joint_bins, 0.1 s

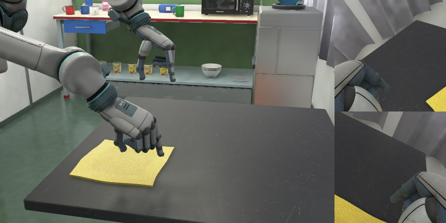R joints 110 25 47 72 -62 -32 47, 701 -87 75, -4 25 -97, 99 12 -1, 44, tips 15 4 122, 16 90 122, 7 36 87, -8 31 78, -19 32 71. L joints 149 -15 -5 95 49 -24 -13, 641 130 179, 1 -16 -99, -100 -9 0, 43, tips 15 -5 122, 15 -89 122, 6 -36 87, -8 -31 78, -19 -33 71. Torso joints 693. Camera 1048 -745 436, -37 86 -35, 92 40 0

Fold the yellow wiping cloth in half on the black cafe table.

128 128 128 128 128 128 129 121 128 128 128 128 128 128 128 128 128 128 128 128 128 128 128 116 128 133 118 120 135 137 119 128 128 128 128 128 128 128 128 128 128 128 128 128 128 128 128
